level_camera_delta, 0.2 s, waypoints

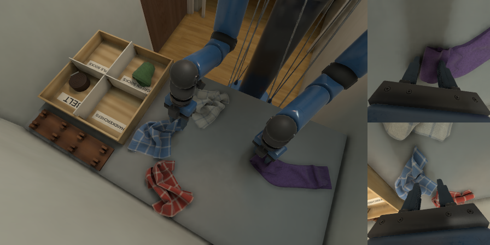R -46 615 252, -13 97 -20, 82 -1 -57, 39. L 270 708 149, 10 99 -12, 60 -15 -79, 42. Base. Camera 731, -4 93 37, 100 4 0

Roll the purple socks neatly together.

R500500500 L500501500500500500495 B500500500
